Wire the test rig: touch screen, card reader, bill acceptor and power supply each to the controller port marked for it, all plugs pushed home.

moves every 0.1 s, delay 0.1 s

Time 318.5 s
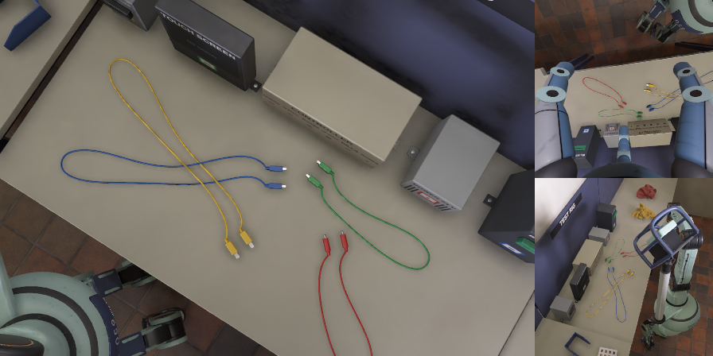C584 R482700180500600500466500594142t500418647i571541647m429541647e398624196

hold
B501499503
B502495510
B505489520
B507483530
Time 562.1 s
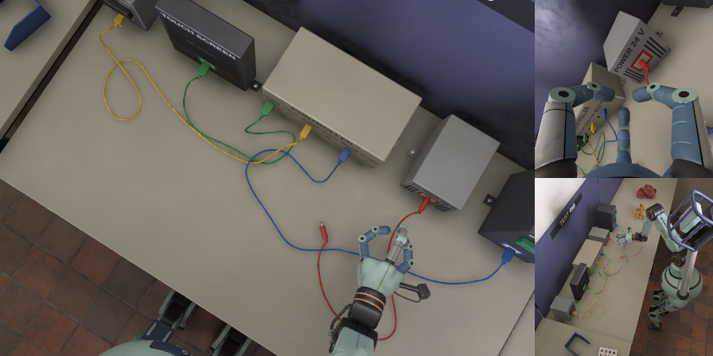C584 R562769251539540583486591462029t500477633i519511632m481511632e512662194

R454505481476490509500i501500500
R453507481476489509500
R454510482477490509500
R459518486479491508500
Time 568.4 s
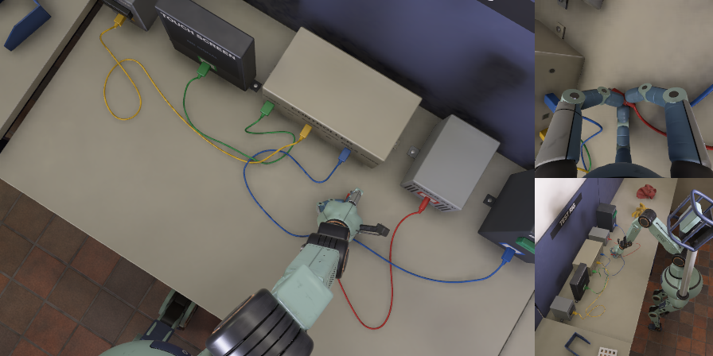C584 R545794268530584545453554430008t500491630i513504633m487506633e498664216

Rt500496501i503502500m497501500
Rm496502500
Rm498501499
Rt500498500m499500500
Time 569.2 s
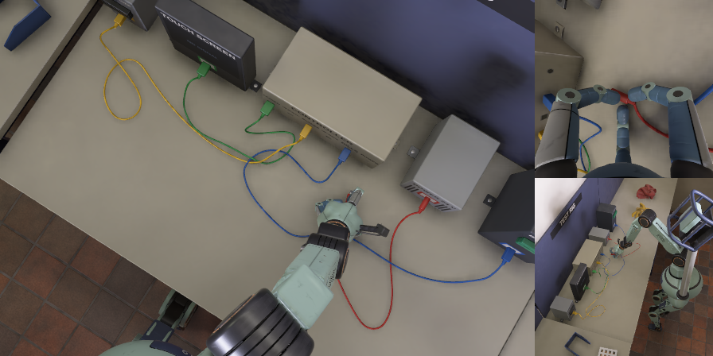C584 R545794268530584544453554430020t500483632i517507633m483508633e498664216

hold
Ri501502500m498502500
R500500500
hold
Ri500502500
Rm499501501
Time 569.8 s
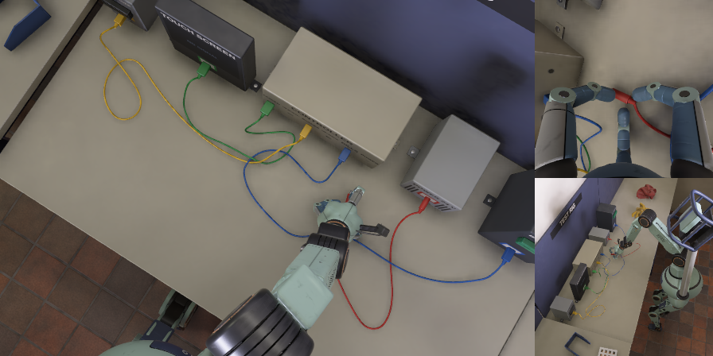C584 R546794268530584544453553430028t500478632i519511632m481511632e498664216

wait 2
R501500503500492500500m500501501
R502500506500484500500
R504501506500482500500i501500500
R503502506500483500500i500499500
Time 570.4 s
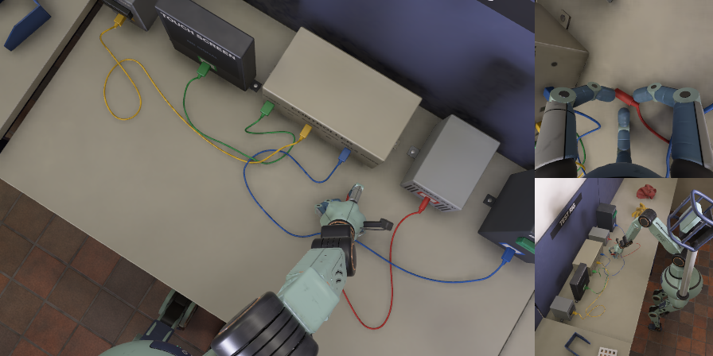C584 R546794270521585549466553422028t500478632i519512632m481511633e501665215

R502503504500489500500t500502499i497498499m503498498
R501504502t500504498i495496497m506497497
R500504500t500506497i493496496m507496496
R500504500t500505498i494497497m507497497
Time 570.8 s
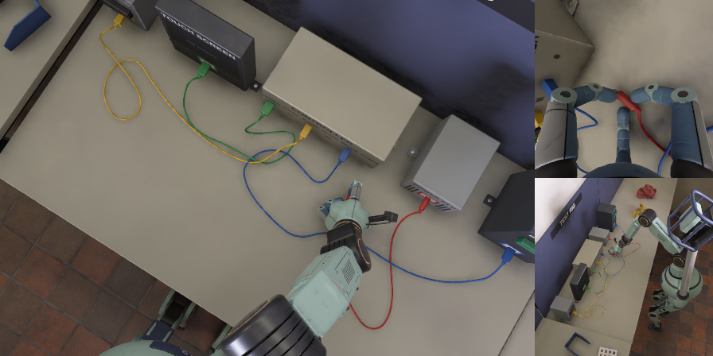C584 R546795271516585551474553419016t500483630i514507629m486506629e502666214

Rt500504499i495498499
Rt500503500m504500500
Ri495499499m505499499
Rt500502500m506499498
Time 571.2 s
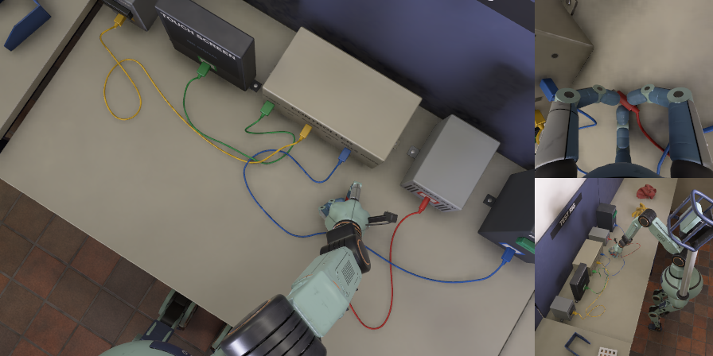C584 R546795270516585551474553419013t500486629i513506630m487506630e502666214

R500500502t500502500i494498497m507498497
R500497501t500502501
R501492501t500501501i493498496
R500488500m507499496
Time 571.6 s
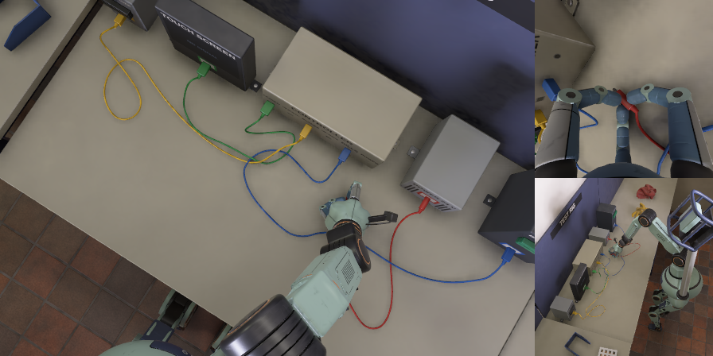C584 R546793271517585551474553420011t500488630i513506630m487505630e502665214

R500484500
R500480500i493499496
R500483500
hold
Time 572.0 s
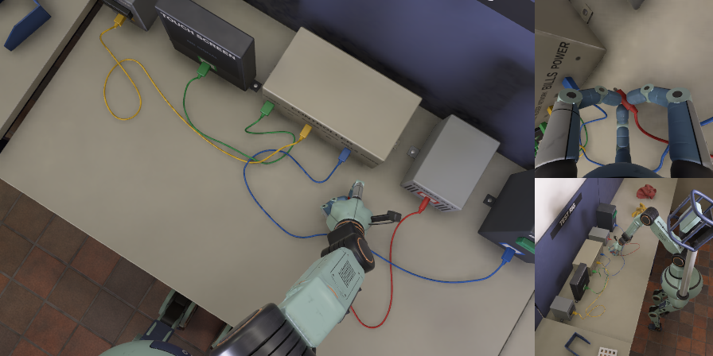C584 R546786271517584551474554420011t500488630i513506630m487505630e499660211

Rt500500501
Ri492499496
R500499500
R500499500m508500495
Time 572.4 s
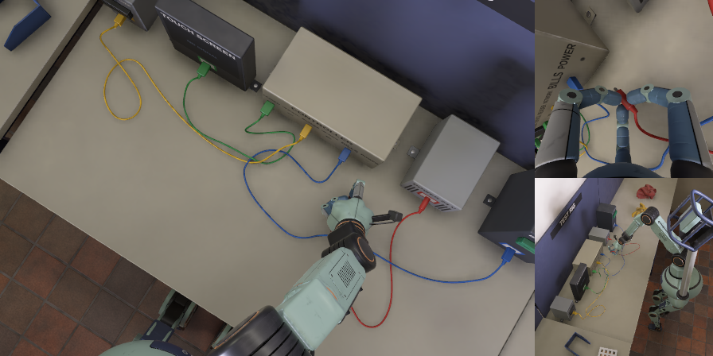C584 R546786271517585551474553420011t500487630i513506630m487505631e499660211

hold
R500499500i492500495
R500494501504502503500t500499500
R499489501509505505500
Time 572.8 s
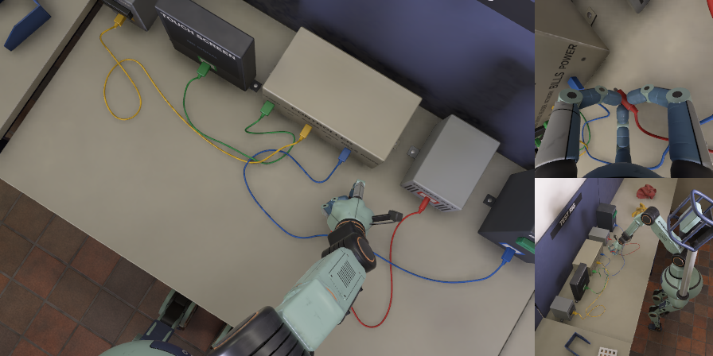C584 R546784271515583554470556423011t500487631i513506630m487506631e499659210

R499487501513508508500
R498487502515510510500t500501499i495498497m505499497
R497490504517511510500
R497496506518512511500
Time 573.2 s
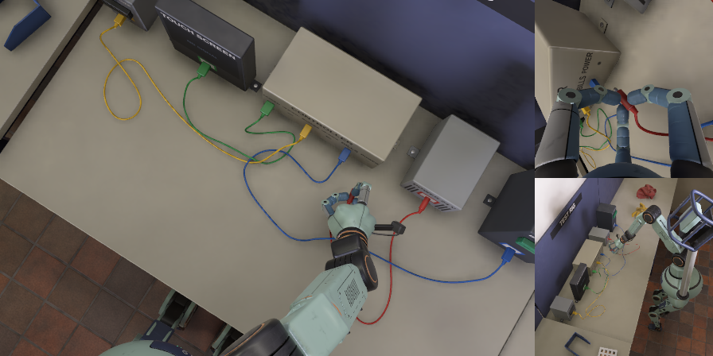C584 R545778273514570570451566443011t500487630i513506630m487506630e500658207

R500505508518511511500
R503511509516510509500
R506512510511507506500
R506510510507504504500
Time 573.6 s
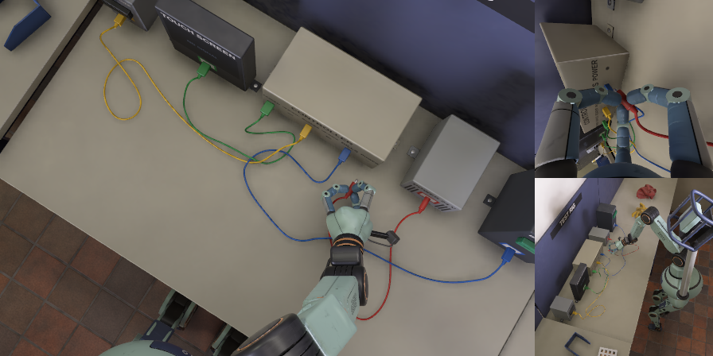C584 R547782277516557581437568464011t500487630i513506630m487506630e506666209

R503506507
R501503503i495499497
R500501501501501500500
hold
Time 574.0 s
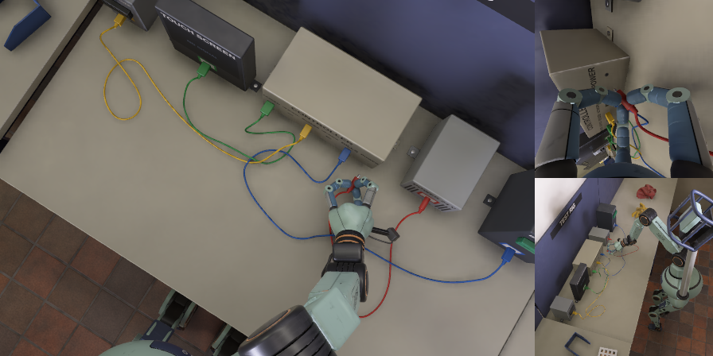C584 R547783279516555582435569466011t500488630i513506630m487506630e508669211

Rm505499497
Ri494500497
hold
hold
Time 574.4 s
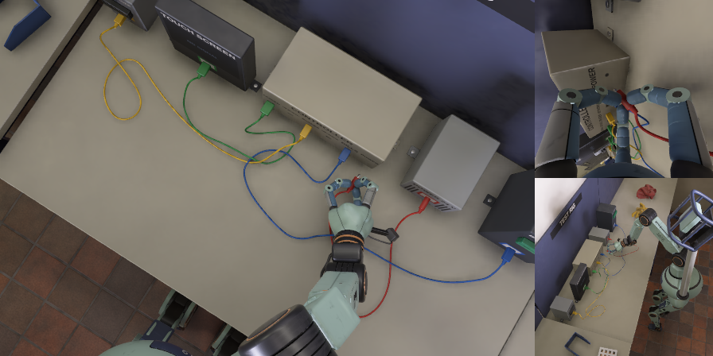C584 R547783279516555582435569467011t500488630i513506630m487506630e508669211

R504500507496500503500
R508500513492501505500t500500501
R509500515493502504500
R508500514496501503500
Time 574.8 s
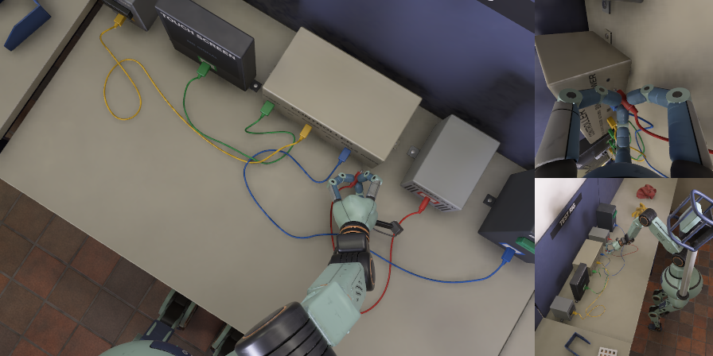C584 R550784284514563577431562462011t500488630i513506630m487506630e506669212

R507500511
R505500507
R504500505
R503500505t500501499i495499497
